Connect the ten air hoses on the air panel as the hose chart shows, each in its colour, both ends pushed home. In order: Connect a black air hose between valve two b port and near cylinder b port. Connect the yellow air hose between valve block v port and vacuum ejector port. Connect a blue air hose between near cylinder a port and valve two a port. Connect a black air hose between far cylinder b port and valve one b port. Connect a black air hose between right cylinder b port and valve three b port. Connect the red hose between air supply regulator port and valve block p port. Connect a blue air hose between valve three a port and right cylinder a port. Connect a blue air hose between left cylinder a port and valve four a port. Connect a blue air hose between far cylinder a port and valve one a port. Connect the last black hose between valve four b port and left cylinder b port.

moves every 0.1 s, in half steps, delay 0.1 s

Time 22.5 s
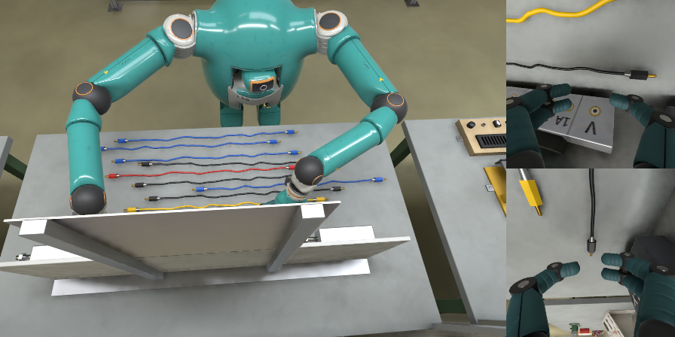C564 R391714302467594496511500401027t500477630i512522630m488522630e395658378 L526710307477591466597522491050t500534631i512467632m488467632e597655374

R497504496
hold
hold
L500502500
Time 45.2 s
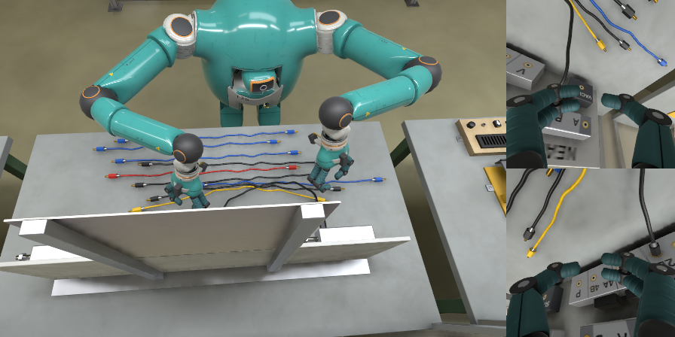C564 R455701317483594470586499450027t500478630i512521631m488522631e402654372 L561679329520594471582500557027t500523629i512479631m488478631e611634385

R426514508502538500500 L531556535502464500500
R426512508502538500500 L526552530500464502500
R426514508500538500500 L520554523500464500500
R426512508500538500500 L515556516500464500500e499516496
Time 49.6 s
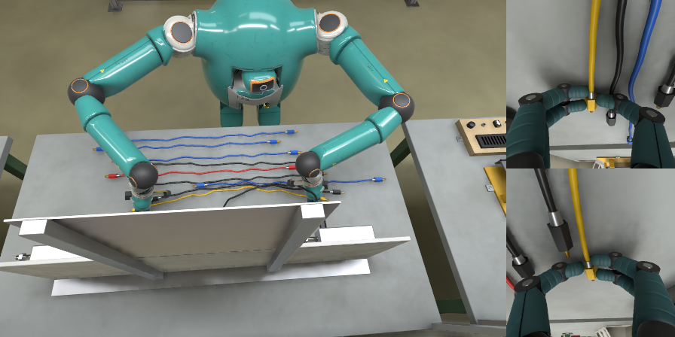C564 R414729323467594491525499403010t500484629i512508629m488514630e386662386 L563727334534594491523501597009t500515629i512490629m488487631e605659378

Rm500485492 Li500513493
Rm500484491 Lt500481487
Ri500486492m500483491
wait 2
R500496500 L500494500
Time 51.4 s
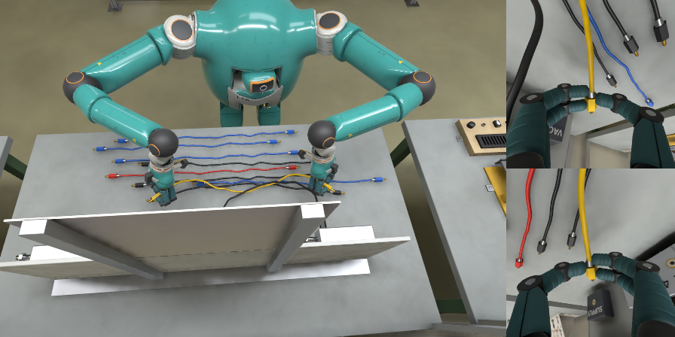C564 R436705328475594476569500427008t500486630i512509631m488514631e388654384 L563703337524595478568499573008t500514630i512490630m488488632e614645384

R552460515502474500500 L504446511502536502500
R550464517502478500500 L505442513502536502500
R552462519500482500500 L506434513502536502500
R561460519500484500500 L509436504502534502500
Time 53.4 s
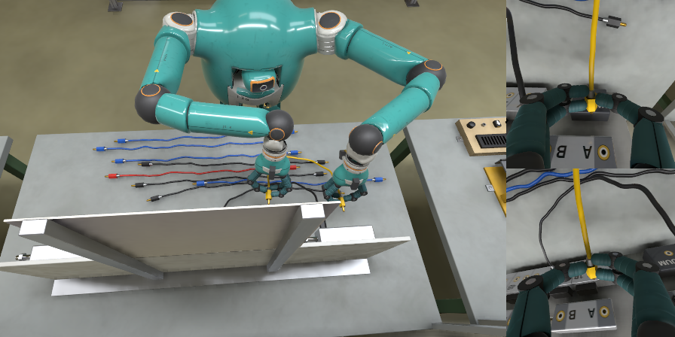C564 R517692324497594467600500492007t500486630i512509631m488514631e446639360 L569694320501596472600500504008t500514630i512490630m488488632e620643390

R533578449498486500500 L502562479
R520570456498490500500 L500558476
R510558466 L500552476e490520488
R502540477500498498500 L499538482498502500500
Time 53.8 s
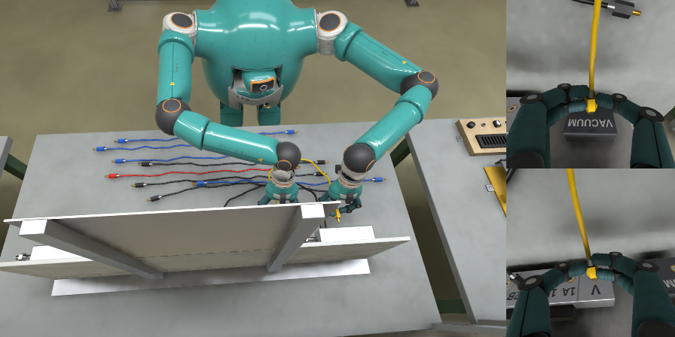C564 R525708313500594466600500501007t500487630i512509631m488514631e455650359 L570707315501596472600499503008t500514630i512490630m488488632e618650387

R500524488t500518487i500485490 L500522490
R499508494t500515490i500487492m500485493 L501508494
R500506498i500488492m500486493 L500506498
hold
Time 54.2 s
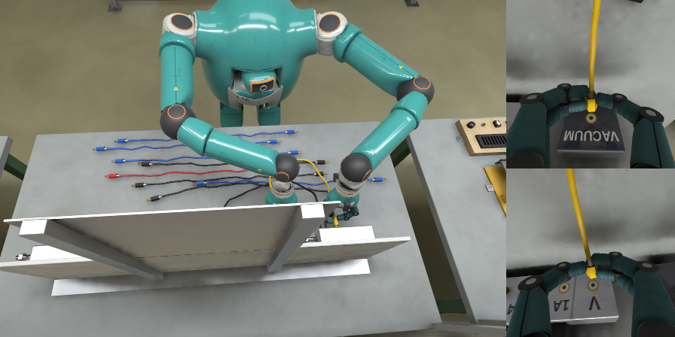C564 R525714310501594466600500502007t500487630i512509632m488514631e456654359 L570713312501596471600500502008t500514630i512490630m488488632e617652386

hold
hold
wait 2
R499494492500504500500 L502496487504500499500
R499490484498506500500 L502494477506500501500
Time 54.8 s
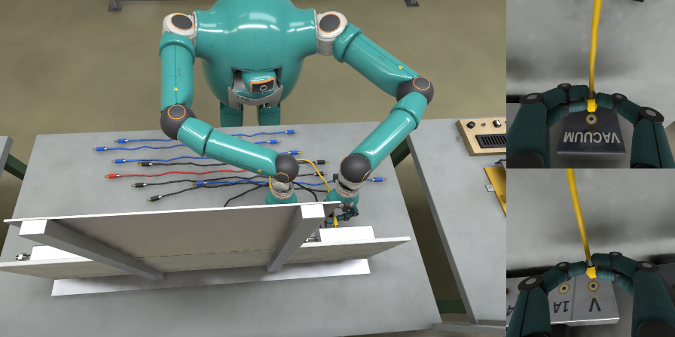C564 R525715309501594466600499502007t500486630i512509632m488514631e456654359 L570713312501596471600500502008t500514630i512490630m488488632e617652386

R500492480498504500500 L500496478
R501500482500502500500 L501500484
R501504484 L501504484
R501508484 L501508482
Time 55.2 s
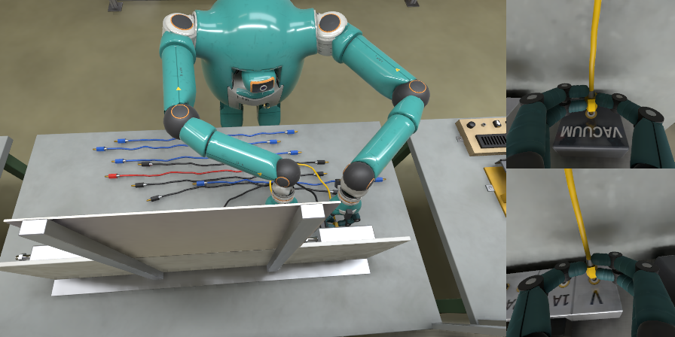C564 R525713305500594466600500499007t500486630i512509632m488514631e458654359 L570712308500596474600500502008t500514630i512490630m488488632e614652383

R499506484 L501508484
R500500488 L502502487
R500500490t500516489i500487491m500485492 L502498489t500483489i500512493m500516491
R500500490t500518488i500486490m500484491 L502498489t500482487i500514492m500518490
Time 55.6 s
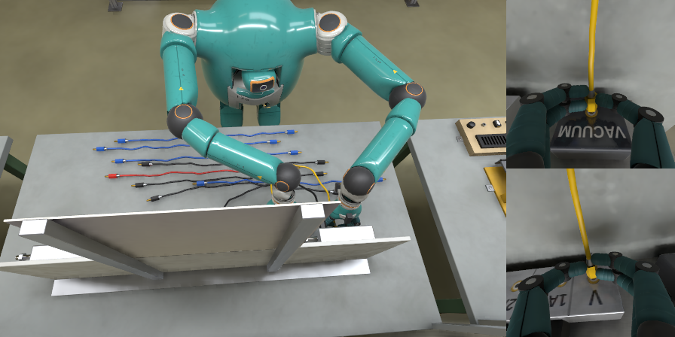C564 R525714303500594466600500499007t500486630i512509632m488514631e460655359 L570713305500597474600500502008t500514630i512490630m488488632e611654382

R500500490t500519486i500484489m500482490 Lt500480486i500515491m500519489
Rt500520485 Lt500480485
Rm500481489
hold
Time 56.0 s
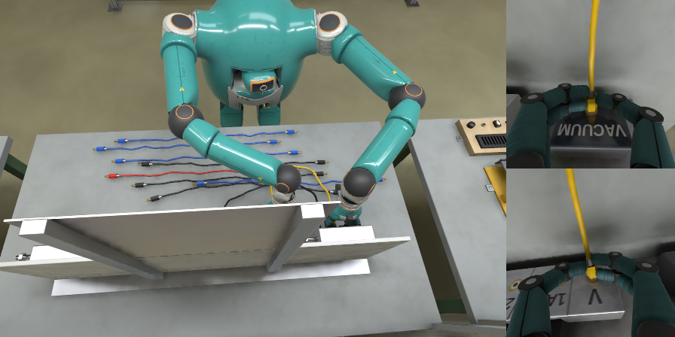C564 R525714302500594466600499499007t500487630i512509632m488514631e461655359 L570713304500597474600500502007t500514630i512491630m488488632e611654381

R499500496 L501500496
R500498490 L502498489
R501498486 L503498485
R502498479 L502498479
R502498475 L503498475
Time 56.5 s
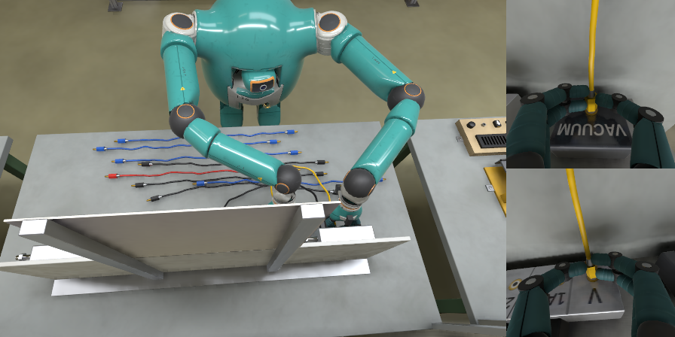C564 R526714302500594466600500499007t500486630i512508632m488514631e461655360 L570713304501597474600500502007t500514630i512491630m488488632e610654381

R501500471 L503498473
R500500469 L502498469
hold
R502500475
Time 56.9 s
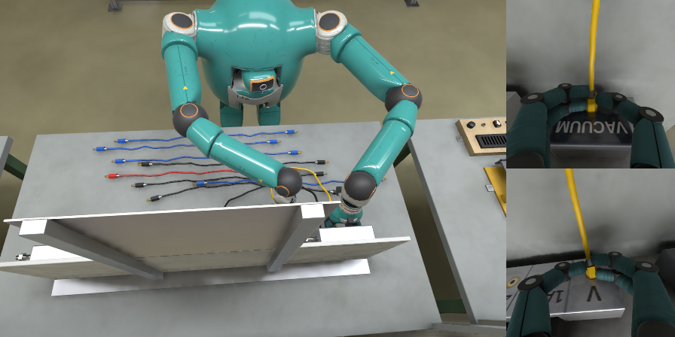C564 R526714300500594467600500499007t500486630i512508632m488513631e464655360 L571713302501597475600500502007t500514630i512491630m488488632e608654380

hold
hold
R500500490 L502498489
R498500502 L500498502
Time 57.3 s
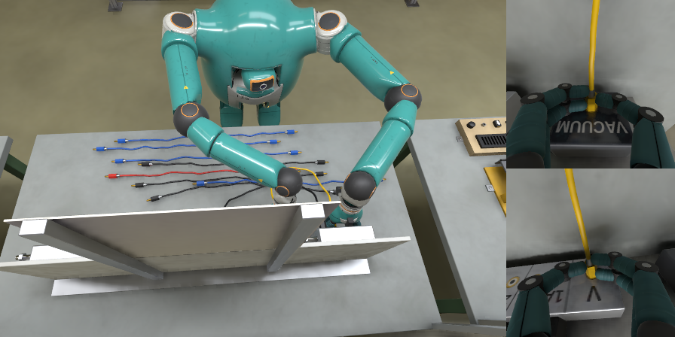C564 R526714300500594467600500499007t500486630i512508632m488513631e464655360 L570713302501597475600500502007t500514630i512491630m488488632e608654380

R499500504 L501498504
R499500504
Rt500519487i500485490m500483491
Rt500517489i500486491m500484492 Lt500483488i500512493m500517490
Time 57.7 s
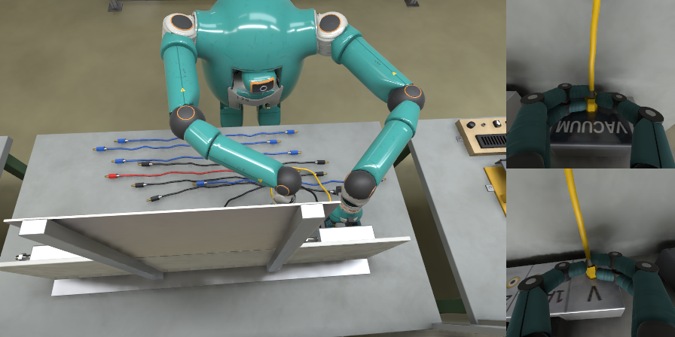C564 R526714300500594466600499499007t500486630i512508632m488514631e461655359 L571713303500596474600500502007t500514630i512491630m488488632e610654381

Rt500519487i500485490m500483491 Lt500484489i500511494m500516491
Rt500520485i500483488m500481489 Lt500482487i500513492m500518489
hold
Rt500514489i500489491m500487492 Lt500487491i500508495m500512492
Rt500503496i500501497m500497497 Lt500498496i500498498m500501496
Rt500494499i500510498m500505499 Lt500505499i500491500m500493498
Rt500492499i500511499m500506499 Lt500507500i500490501m500492499
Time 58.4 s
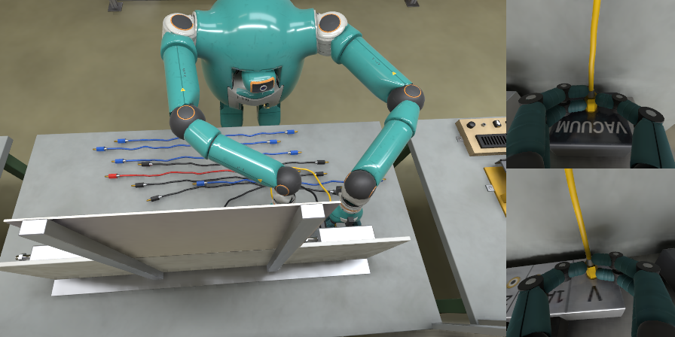C564 R526714300500594466600499499009t500486629i512510631m488514631e461655360 L571713303501597474600500502010t500515629i512489630m488487631e610654381

Rt500492501i500510500m500506500 Lt500507501i500491501m500493500
Rt500496500i500504500m500503500 Lt500503500i500496500m500497500
Rt500499500i500501500 Li500499500
Rt500501500
Li500501500
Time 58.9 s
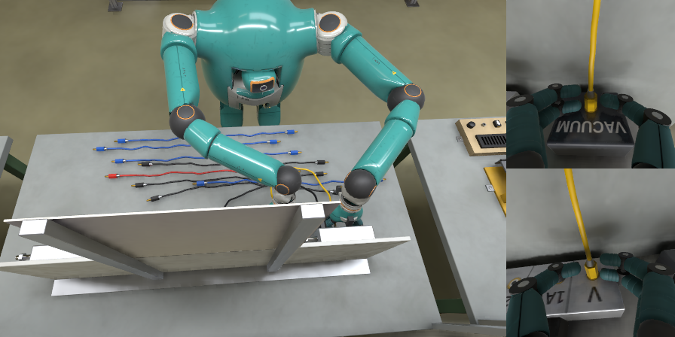C564 R526714301500594466600499499024t500479629i512520630m488520630e461655360 L571713303500596474600500502024t500521629i512480630m488480630e610654381

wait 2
R501492504t500498500i500502500m500502500 L500492502t500502500i500498500m500498500
R499480508 L499480506
R499460514 L498460511
R494448521500502500500e486464501 L499448518500496500500e509468506
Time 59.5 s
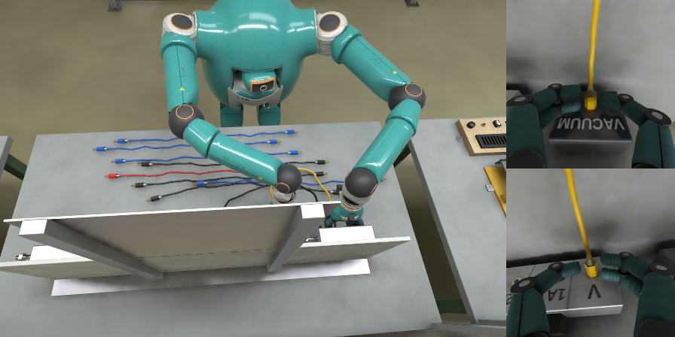C564 R526712302500594466600500499025t500478629i512521630m488521630e461654359 L571711303500596473600500502026t500522629i512479630m488479630e611653381

R470450534500514500500 L500448531500484498500
R441462545500526500500 L500458543500472498500
R424478551502532500500 L496474545500466498500
R415488548502536500500 L498484543500464498500
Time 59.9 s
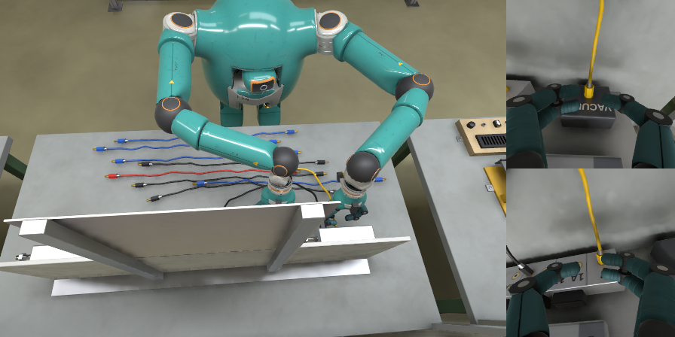C564 R519702309497594465599499489027t500478629i512522630m488522630e452647359 L571701310504596473599499513027t500523629i512478630m488478631e614646384

R409496545502538502500 L498492543500464500500
R406500542502538502500e425488510 L500494545500464498500
R406504540502536500500 L498496545500464498500
R405508536502536500500 L498498545500464498500
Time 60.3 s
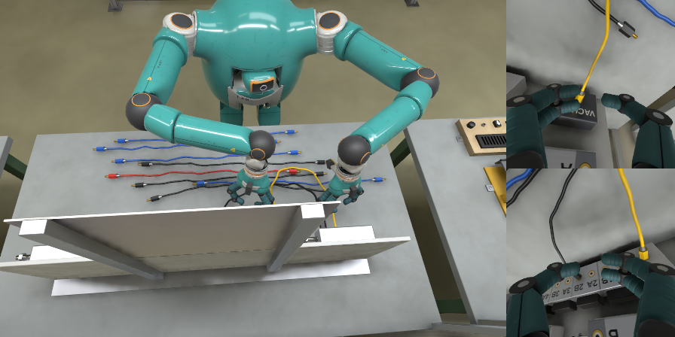C564 R499700319488594468593499463027t500478629i512522630m488522630e435645360 L570698320513596474592499540027t500523629i512478630m488478631e616644386

R403512534502538502500 L498498545498464498500
R402512532502538502500 L499498547498464500500e505488507
R402510532502538500500 L499500547500464500500
R400510533500538500500 L499500547500464498500
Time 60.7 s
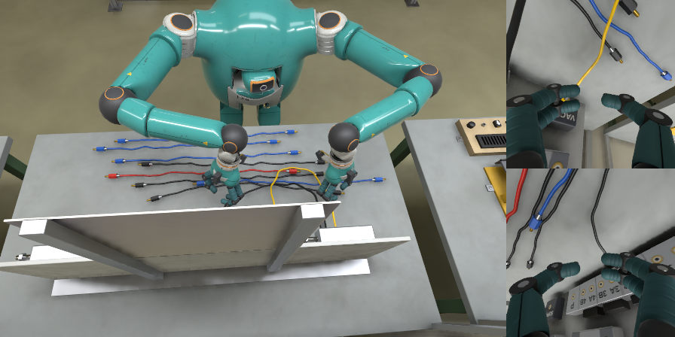C564 R478702327479594473579500439027t500478629i512522630m488522630e418645364 L570697330520595477578499563027t500523629i512478630m488478631e618642388

R400512533500536500500e430494539 L498502545500464498500
R402514532502536500500e433492543 L500502545500462498500
R404512532502536500500 L500504545500462498500
R402514532502536502500 L498508545500464500500
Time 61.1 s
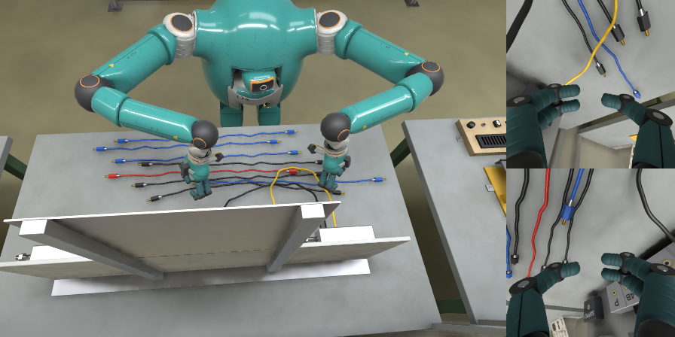C564 R456704334473594479559499419027t500478629i512522630m488522630e402644373 L570697340527595482557499582027t500523629i512478630m488478631e618641388

R402512532500538502500 L498508543500464500500
R404516530500538500500 L500510543500464498500
R407522527502536500500 L499512541500464498500
R413526524502534500500 L499514541500464498500
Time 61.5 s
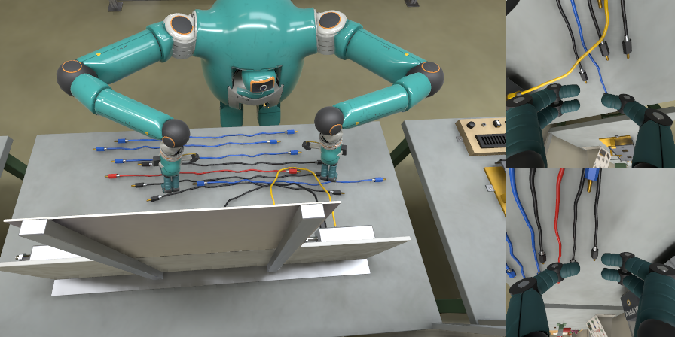C564 R435708341468594488534499406027t500478629i512522630m488522630e388644385 L570699350531594490533500594027t500523629i512478630m488478631e618642388

R428528517500530500500 L499516539500464498500e498496498
R445526510500524500500 L499516537500466498500e498488500
R463520507500516502500 L500514531500470500500e498486502
R478512504500510502500 L500514522500476500500e500492502
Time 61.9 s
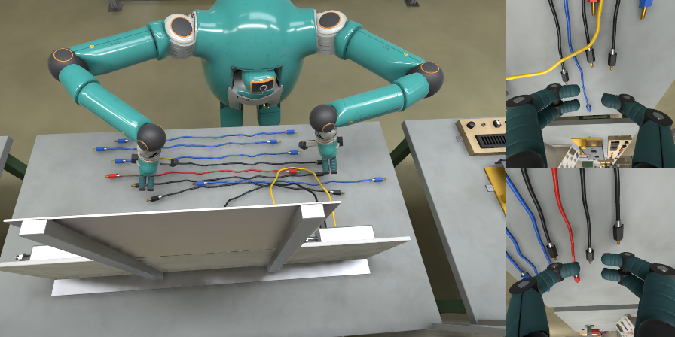C564 R419713346467594496512500401027t500478629i512522630m488522630e381644394 L570703359535594498507500600027t500523629i512478630m488478631e618641388

R492506501 L501510514500484500500
R498502500 L500506510500490500500
hold
hold
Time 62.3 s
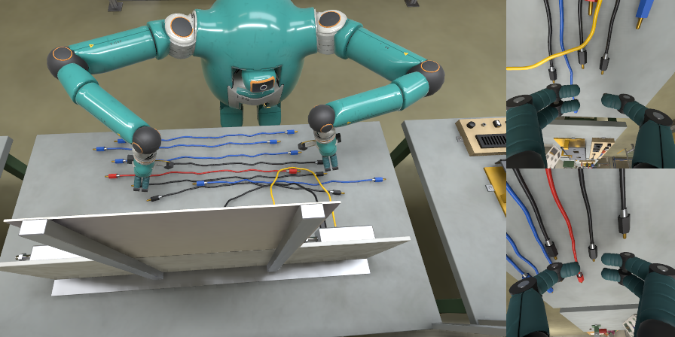C564 R416715346466594498507500400027t500478629i512522630m488522630e380644396 L570705363535594502493500600027t500523629i512478630m488478631e618641389

L500500500
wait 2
B496496500
B490489500
B483481500
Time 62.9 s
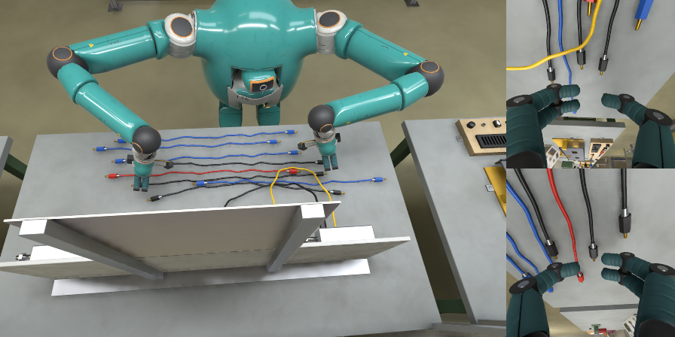C564 R415715347466594498507500400027t500478629i512522630m488522630e380644396 L569705363534594502493500600027t500523629i512478630m488478631e617641389

B477474500
B473470500
B472469500
B473470500
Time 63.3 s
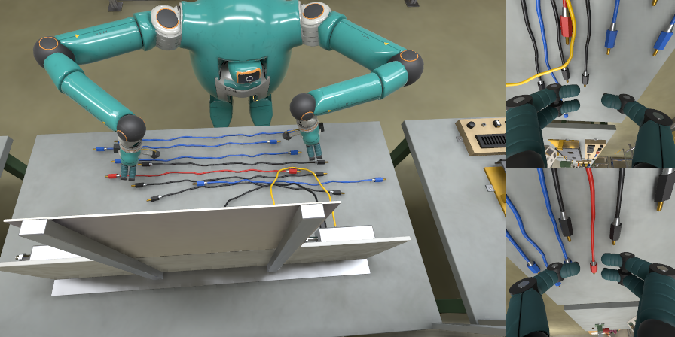C564 R402715357466594498507500400027t500478629i512522630m488522630e369644404 L556705373535594502493500600027t500523629i512478630m488478631e606641398

B476472500
B480477500
B486484500
B492492500
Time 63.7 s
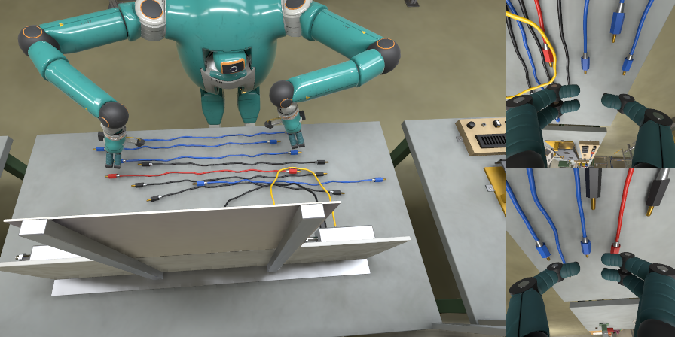C564 R390715366466594497507500400027t500478629i512522630m488522630e356644414 L544705383535594502493501600027t500523629i512478630m488478631e593641407

hold
hold
hold
hold
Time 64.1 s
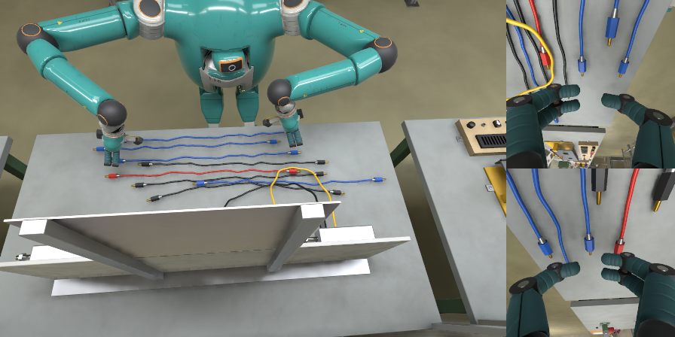C564 R390715367466594498507500400027t500478629i512522630m488522630e354644416 L543705383534594502493500600027t500523629i512478630m488478631e591641409

hold
hold
hold
L501508496
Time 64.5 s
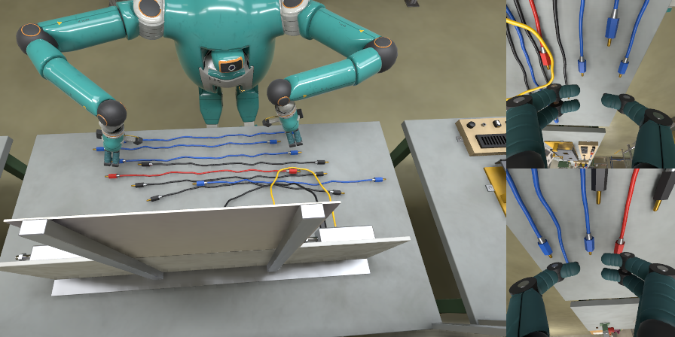C564 R389715367466594498507500400027t500478629i512522630m488522630e354644416 L543705383535594502493500600027t500523629i512478630m488478631e591641409

L501516492
L501528486
L503536481
L503532483
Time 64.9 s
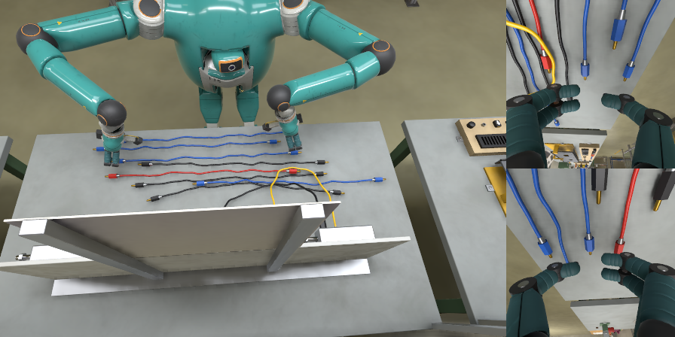C564 R389715367466594498507500400027t500478629i512522630m488522630e354644416 L543709381535594502493500600027t500523629i512478630m488478631e591643408

L502522487500498500500
hold
hold
L500500500
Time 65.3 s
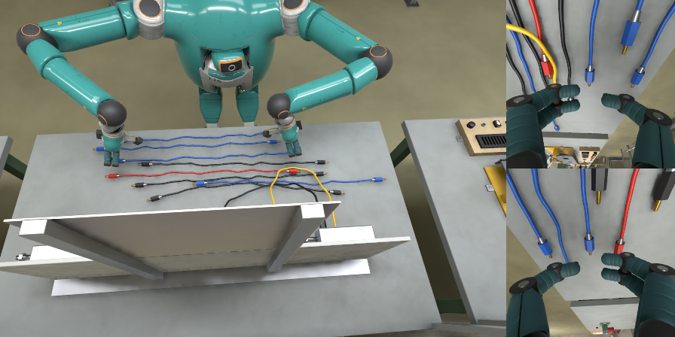C564 R389715367466594498507500400027t500478629i512522630m488522630e354644416 L544713379535594503492500600027t500523629i512478630m488478631e590646407

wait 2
R500508500 L500508500
R502516502 L500518500
R504532501500498500500 L498532498
R506544501 L498544498
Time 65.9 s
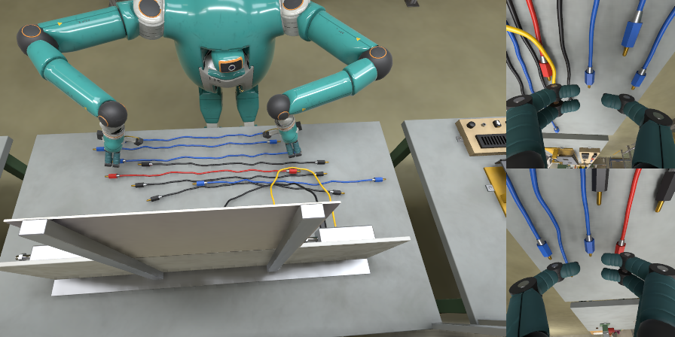C564 R389717367466594498507500400027t500478629i512522630m488522630e354645416 L544715379535594503492500600027t500523629i512478630m488478631e590647407

R504548501 L498550500
R504542499 L498544500500502502500
R502530500 L500532500
R500520500 L500520500
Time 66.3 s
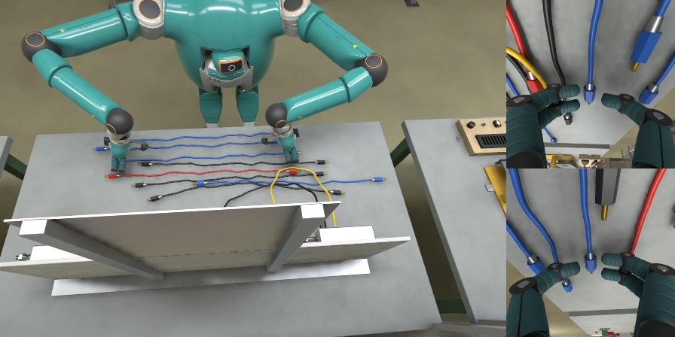C564 R390726367466594497508500400027t500478629i512522630m488522630e354649414 L543725379534594503492500600027t500523629i512478630m488478631e589652406

R500510502 L500510500
R500504502i500500501
hold
Li500499502
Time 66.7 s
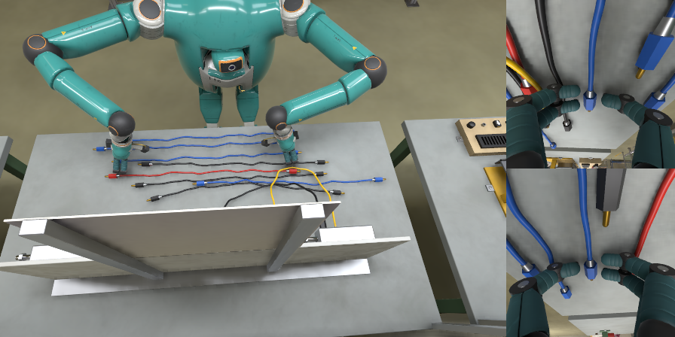C564 R391729367466594497508500400027t500477629i512521629m488522630e355650413 L543727378534594502493500600027t500523629i512479629m488478631e589654406

Rt500505500i500497501m500496500 Lt500495500i500503502m500504500
Ri500496501m500495500 Lt500494500m500505500
Rm500495500 Li500504501m500505500
Rt500503500i500496501m500495500 Lt500497500i500504501m500505500
Ri500496501m500495500 Lt500498500i500504501m500505500
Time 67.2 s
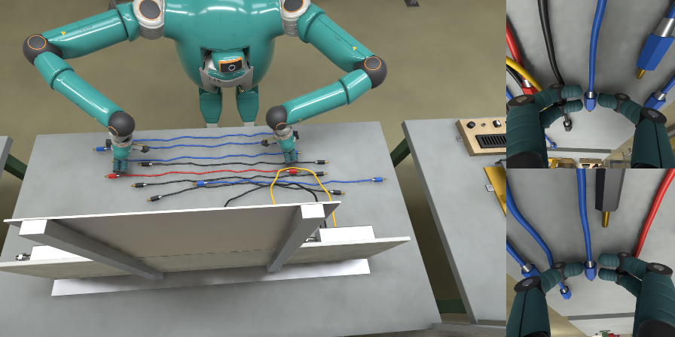C564 R391729367466594497508500400018t500482629i512517629m488517630e355650413 L543727378534594502493501600018t500517629i512482630m488483631e589654406

Rt500503500m500495500 Lt500498500i500504501m500505500
Rt500503500i500497501m500495500 Lt500497500i500504501m500505500
Rt500499500i500497501m500500499 Lt500502500i500504501m500500499
Rt500498500i500497501m500501499 Lt500502500i500504501m500499500
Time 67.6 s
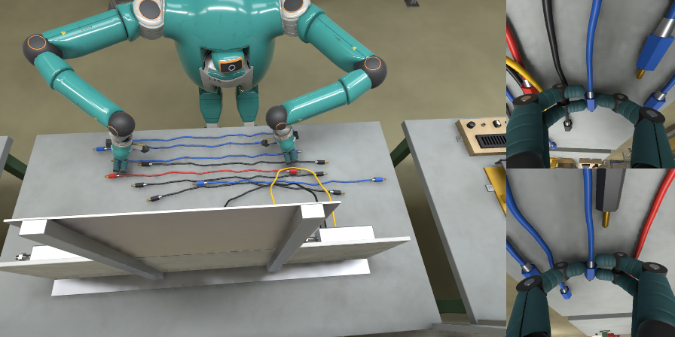C564 R391729367466594497508500400012t500484630i512513629m488513631e355650413 L543727378534594502493501600012t500516630i512485630m488487631e589654406

Ri500496501 Li500504501
Li500504501
Ri500496501 Li500504501
Rt500508496i500497499m500495498 Li500505501
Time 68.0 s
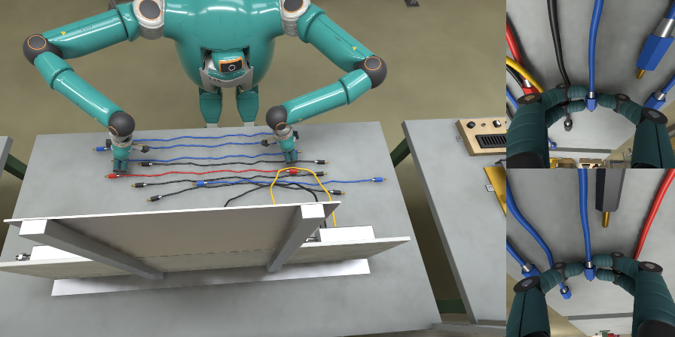C564 R391729367466594497508500400012t500482630i512510629m488514630e355650413 L543727378534594502493501600013t500518630i512489630m488486631e589653406

Rt500515491i500492495m500489494 Li500505500
Rt500520487i500487492m500485491 Lt500498500i500501500m500501500
Rt500519488m500484491 Lt500491496i500505497m500507497
Lt500484491i500510494m500513493
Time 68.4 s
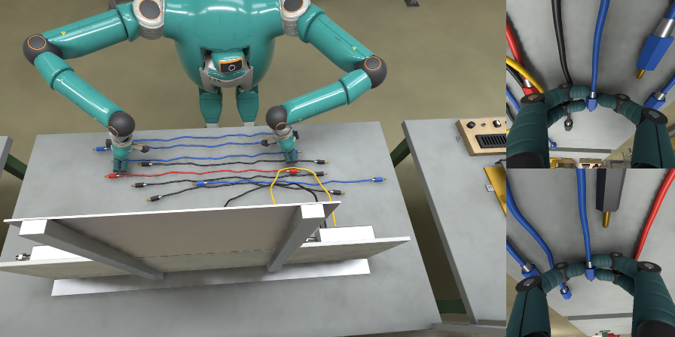C564 R391729367466594497508500400009t500485629i512509629m488513630e355650413 L543727378534594502493501600011t500517630i512491630m488487631e589653406

Lt500480487i500515491m500516490
Rt500519487m500483491
Lm500517490
Li500515491
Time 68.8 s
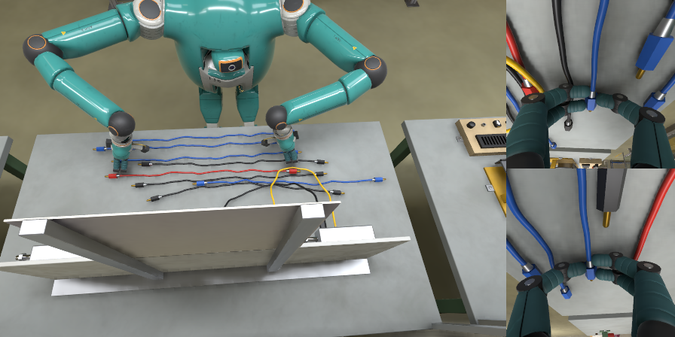C564 R391729368466594497508500400008t500486629i512509629m488514631e355650413 L543727378534594502493501600008t500515630i512492630m488487631e589653406

Lt500481486
hold
L500502502
R500494500 L500496502
R502482500500498500500 L498484502502502500500
R504460501500496500500t500518488m500483491 L496462501502506500500e498472500
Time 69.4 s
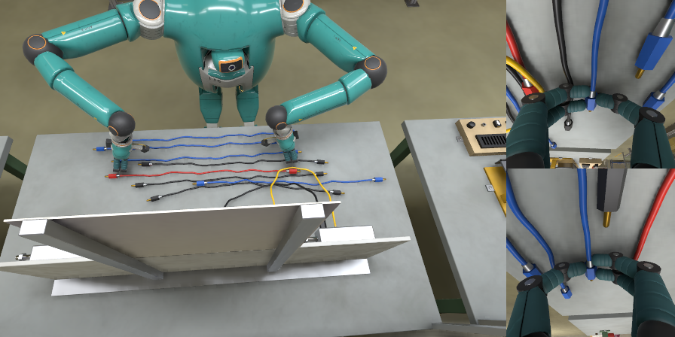C564 R391728368466594497508500400008t500486629i512509630m488514631e355650413 L543727378534594502493500600008t500515630i512492630m488487631e589653406

R507442503500494500500t500515491i500489494m500486493 L494442499500510498500t500483489i500513493m500516492
R508422501500494502500t500514491 L492422499500512500500t500485491i500511494m500514493
R511410502502494502500i500489494 L492408499500514500500
R513400502502492500500 L492398499500516500500i500512493
